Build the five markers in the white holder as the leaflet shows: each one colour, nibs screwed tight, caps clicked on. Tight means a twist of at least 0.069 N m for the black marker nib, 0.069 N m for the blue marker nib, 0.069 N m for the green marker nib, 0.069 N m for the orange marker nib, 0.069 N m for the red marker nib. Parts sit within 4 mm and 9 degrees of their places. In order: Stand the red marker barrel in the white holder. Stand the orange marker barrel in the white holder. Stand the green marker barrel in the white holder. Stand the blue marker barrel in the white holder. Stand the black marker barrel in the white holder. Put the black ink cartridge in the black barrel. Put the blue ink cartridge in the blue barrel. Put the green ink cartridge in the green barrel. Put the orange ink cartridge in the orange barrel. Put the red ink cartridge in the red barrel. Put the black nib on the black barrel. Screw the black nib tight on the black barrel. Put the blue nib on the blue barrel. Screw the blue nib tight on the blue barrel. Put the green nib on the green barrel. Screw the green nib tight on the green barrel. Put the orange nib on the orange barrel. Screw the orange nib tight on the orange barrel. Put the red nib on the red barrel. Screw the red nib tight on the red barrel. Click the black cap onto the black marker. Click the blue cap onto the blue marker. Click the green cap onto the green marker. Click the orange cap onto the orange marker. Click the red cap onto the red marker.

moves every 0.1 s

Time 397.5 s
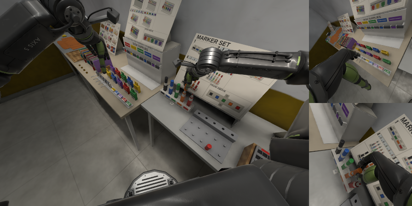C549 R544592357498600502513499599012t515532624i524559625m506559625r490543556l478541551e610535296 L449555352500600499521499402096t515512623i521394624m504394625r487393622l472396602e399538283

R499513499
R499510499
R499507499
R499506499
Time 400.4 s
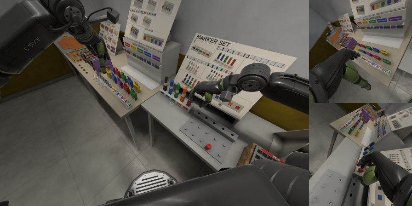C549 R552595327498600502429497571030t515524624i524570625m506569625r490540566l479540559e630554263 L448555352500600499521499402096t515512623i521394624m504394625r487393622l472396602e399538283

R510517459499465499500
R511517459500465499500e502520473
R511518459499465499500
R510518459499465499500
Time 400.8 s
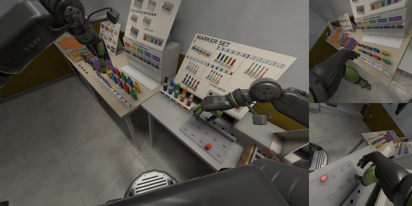C549 R557602310498600501403498526030t515524624i524570625m506569625r490540566l479540559e631562250 L448555352500600499521499402096t515512623i521394624m504394625r487393622l472396602e399538283

R511519458499465499500
R510519459499466499500
R509518465499471499500
R507516473499477499500e500503495
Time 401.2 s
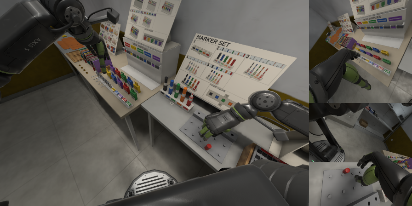C549 R561611293499600501403499477030t515524624i524570625m506569625r490540566l479540559e631564244 L448556352500600499521499402096t515512623i521394624m504394625r487393622l472396602e399538283

R505512482499485499500
R502508490499492499500
R500504495
hold
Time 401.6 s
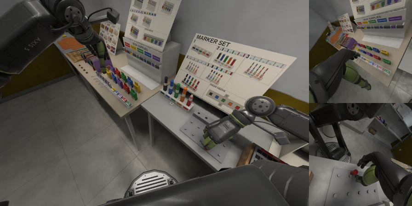C549 R563615288500600500407500462030t515524624i524570625m506569625r490540566l479540559e631564244 L448555352500600499521499402096t515512623i521394624m504394625r487393622l472396602e399538283

R500499499500500500500
hold
hold
R499499499
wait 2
R499506499
R499514499e501492503
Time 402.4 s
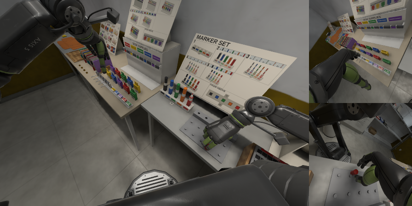C549 R563615288500600500407499462030t515524624i524570625m506569625r490540566l479540559e631564244 L448555352500600499521499402096t515512623i521394624m504394625r487393622l472396602e399538283

R500515499e501490504
R500511499t500504500i500495500m500495500e501492503
R499506499
R499502499t500504500i500494500m500495500
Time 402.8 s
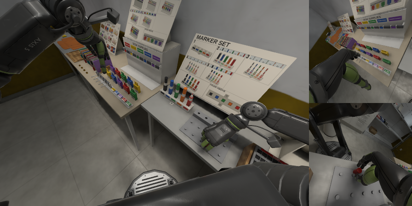C549 R563622288500600500407499462024t515527624i524566626m506566625r490540566l479540559e632561245 L448556352500600499521499402096t515512623i521394624m504394625r487393622l472396602e399538283

Rt500504500i500494500m500495500
Ri500494500m500495500
Rt500503500i500494500m500495500
Rt500499500m500495500
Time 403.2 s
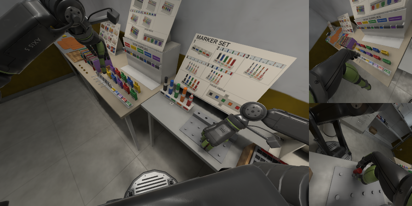C549 R563622288500600500407499462015t515530624i524560626m506560625r490540566l479540559e632561245 L448556352500600499521499402096t515512623i521394624m504394625r487393622l472396602e399538283

Rt500503499m500499499
Rt501510497i499496498m500497498r500500498l500500499
R500498500t502517495i498493497m499495497r500500497l500500497
R498487505t502517495i498492497m499493497
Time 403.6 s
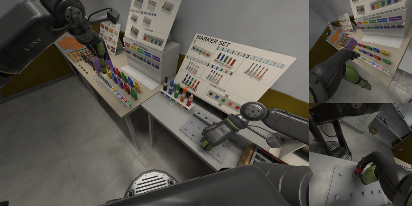C549 R563622288500600500407499462013t515531624i524559626m506559625r490540564l479540558e632561245 L448556352500600499521499402096t515512623i521394624m504394625r487393622l472396602e399538283

R496475513500502500500i498491497r500500497l501500498
R494470529500504499500r500500497l501501498
R492469544500506499500t501515495m500493497l500500498
R490469552500506500500r500500497l500500498
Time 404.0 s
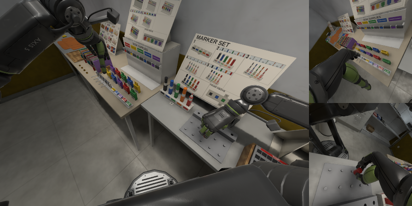C549 R561612298500600500406500466012t515532624i524559626m506559625r490540561l479540555e631557257 L448555352500600499521499402096t515512623i521394624m504394625r487393622l472396602e399538284

R489470554500506501500l500500498
R489471554500507500500r500501497l500501498
R490471553501507500500
R490472553501507500500e481477538
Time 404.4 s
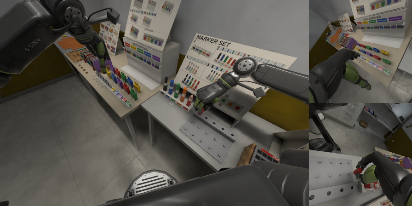C549 R556597325500600499403499477012t515532624i524559626m506559625r490541558l479541553e625548276 L448556352500600499521499402096t515512623i521394624m504394625r487393622l472396602e399538283

R490474552501507500500r499501498l500501498e478476537
R491478546501506500500
R493485534501504500500
R496493522501503500500r500502499
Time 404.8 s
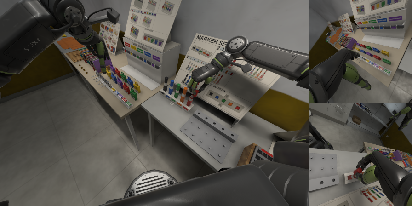C549 R553589346499600499401499486012t515532624i524559626m506559625r490542556l478542551e617540290 L448556352500600499521499402096t515512623i521394624m504394625r487393622l472396602e399538283

R498499512
R499500504
hold
R499499499501501499500
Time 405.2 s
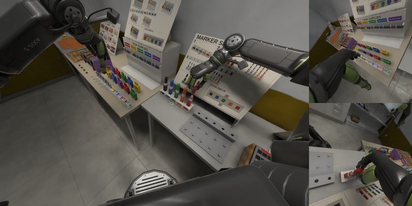C549 R552589349499600500401499487012t515532624i524559626m506559625r490543556l478542551e615539292 L448556352500600499521499402096t515512623i521394624m504394625r487393622l472396602e399538283

hold
R499499498500500500500
hold
hold
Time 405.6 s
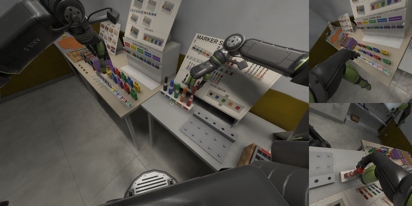C549 R552589349500600500401500488012t515532624i524559626m506559625r490543556l478542551e615539292 L448556352500600499521499402096t515512623i521394624m504394625r487393622l472396602e399538283

R500501499498500501500
R501505499496500502500
R501510499
R500513498
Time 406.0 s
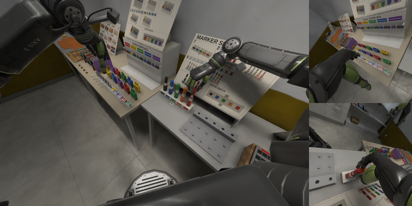C549 R553592349498600496401497488012t515532624i524559626m506559625r490543556l478542551e614540293 L448556352500600499521499402096t515512623i521394624m504394625r487393622l472396602e399538283

R499513498500500500500
R499510499
R499507499
R499506499e498498502
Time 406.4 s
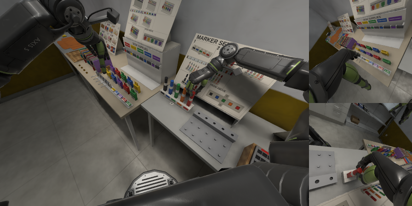C549 R553597349498600496401497488012t515532624i524559626m506559625r490543556l478542551e614542293 L448556352500600499521499402096t515512623i521394624m504394625r487393622l472396602e399538283

R499506499
R500507498
Rt500514495i498490496
hold
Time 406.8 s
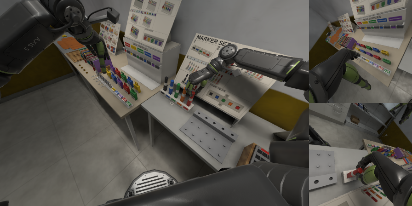C549 R553598349497600497401497488012t515532623i524558625m506559624r490543556l478542551e614542293 L448555352500600499521499402096t515512623i521394624m504394625r487393622l472396602e399538283

hold
hold
R500502499
R499499499500500500500t501512497i498494498m500496499
Rt500504499i499498499m500498499
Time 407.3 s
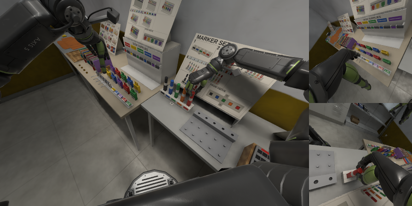C549 R552597349497600496401497488012t515531623i524558625m506559625r490543556l478542551e614541293 L448555352500600499521499402096t515512623i521394624m504394625r487393622l472396602e399538283

Rt500499500i500501500m500501500
R500500498t500497500i501503500m500503500
Rt500495500i500505500m500505500
Rt500493500i500510500m500509500r500498504l500498504
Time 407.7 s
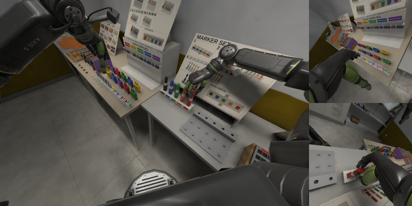C549 R552598349497600496401497488021t514527624i524563625m506563625r490543556l478542551e614542293 L448555352500600499521499402096t515512623i521394624m504394625r487393622l472396602e399538283

Rt500495500l500499503
Rt501499501m500505501r500498507l501498506
R499496498i500501500r500499504l501499503
R499486492r500500504l500500502
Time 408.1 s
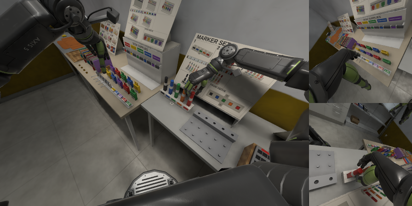C549 R552597349497600496401497488030t515525624i524569625m506570625r490541563l479539556e614541293 L448555352500600499521499402096t515512623i521394624m504394625r487393622l472396602e399538283

R500475484r500500502l500500502
R501470468r500500502
R502469452t500494500i500506500m500505500r500500502
R502469444t500489500i500510500m500510500l500500502
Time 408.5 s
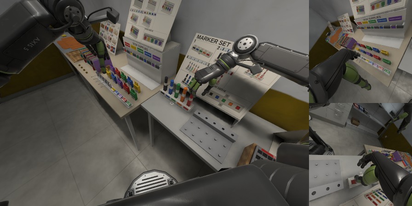C549 R553584333497600497401497488035t515522625i524572625m506572626r490541565l478539558e621542283 L448555352500600499521499402096t515512623i521394624m504394625r487393622l472396602e399538283

R502471444r500499501
R501477453l501500501
R500483463t500498500
R500489476
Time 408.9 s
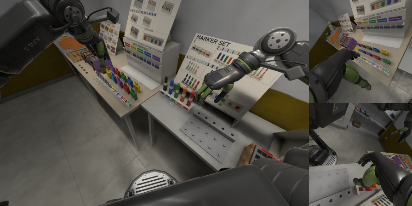C549 R554575315497600497401497488050t515514625i524579625m506580625r490540566l479539560e627547271 L448555352500600499521499402096t515512623i521394624m504394625r487393622l472396602e399538283

R500493486
R499497492
hold
R499499499499500499500
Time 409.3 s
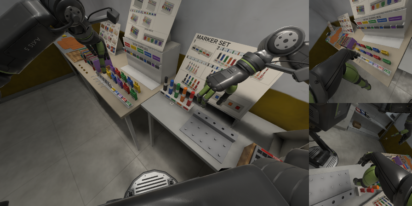C549 R554574312497600496401497488051t515514625i524579625m506580625r490540566l479539560e628548269 L448555352500600499521499402096t515512623i521394624m504394625r487393622l472396602e399538283

hold
hold
hold
hold
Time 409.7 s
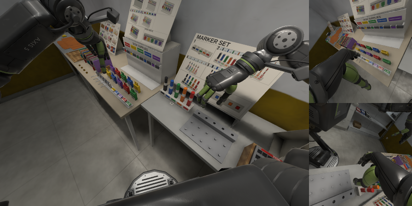C549 R554574312498600496401497488051t515514625i524579625m506580625r490540566l479539560e628548269 L448555352500600499521499402096t515512623i521394624m504394625r487393622l472396602e399538283

hold
hold
hold
hold
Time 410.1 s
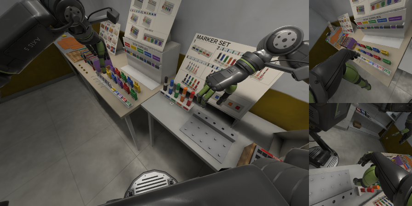C549 R554574312498600496401497488051t515514625i524579625m506580625r490540566l479539560e628548269 L448555352500600499521499402096t515512623i521394624m504394625r487393622l472396602e399538283

done
